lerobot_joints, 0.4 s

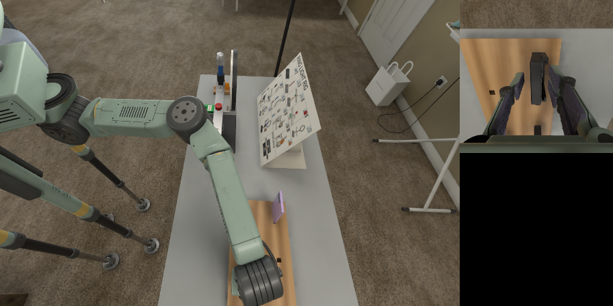R joints 27 101 103 71 75 82 20, 526 -553 811, 0 0 -100, -90 44 0, 40. Torso joints 614. Base. Camera 473 -536 1475, 23 49 -84, 92 -40 2
{"j1.pos": 27.2, "j2.pos": 101.4, "j3.pos": 102.6, "j4.pos": 70.5, "j5.pos": 74.9, "j6.pos": 82.1, "j7.pos": 20.5, "grip.pos": 34, "t1.pos": 613.8, "forward.pos": 0.0, "left.pos": 0.0, "turn_left.pos": 0.0}

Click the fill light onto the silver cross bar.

{"j1.pos": 27.2, "j2.pos": 101.4, "j3.pos": 102.6, "j4.pos": 70.5, "j5.pos": 74.9, "j6.pos": 82.1, "j7.pos": 20.5, "grip.pos": 0, "t1.pos": 613.8, "forward.pos": -0.1, "left.pos": 0.0, "turn_left.pos": 0.0}
